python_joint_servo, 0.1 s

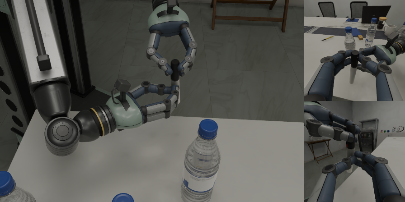R joints 38 64 188 85 -101 -26, 590 -286 164, 44 90 0, 90 -44 0, 0, tips 0 -3 141, 12 8 145, -12 6 145. L joints -34 78 75 48 -21 32, 591 -272 219, 57 -70 -43, -79 -60 -7, 9, tips 0 15 145, 12 -10 146, -12 -13 145. Torso joints 683. Camera 830 -766 624, -38 63 -68, 85 52 1
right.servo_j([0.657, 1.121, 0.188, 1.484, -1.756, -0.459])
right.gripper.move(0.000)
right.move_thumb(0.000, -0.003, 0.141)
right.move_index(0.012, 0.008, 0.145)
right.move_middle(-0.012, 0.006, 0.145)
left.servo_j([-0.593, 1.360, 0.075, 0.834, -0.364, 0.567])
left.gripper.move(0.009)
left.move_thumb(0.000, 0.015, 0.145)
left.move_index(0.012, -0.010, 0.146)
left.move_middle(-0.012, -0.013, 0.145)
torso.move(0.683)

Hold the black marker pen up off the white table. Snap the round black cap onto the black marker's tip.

right.servo_j([0.655, 1.115, 0.189, 1.479, -1.753, -0.463])
right.gripper.move(0.001)
right.move_thumb(0.000, -0.006, 0.145)
right.move_index(0.012, 0.013, 0.147)
right.move_middle(-0.012, 0.006, 0.146)
left.servo_j([-0.594, 1.355, 0.076, 0.853, -0.360, 0.551])
left.gripper.move(0.000)
left.move_thumb(0.000, -0.007, 0.133)
left.move_index(0.012, 0.006, 0.137)
left.move_middle(-0.012, 0.009, 0.136)
torso.move(0.677)
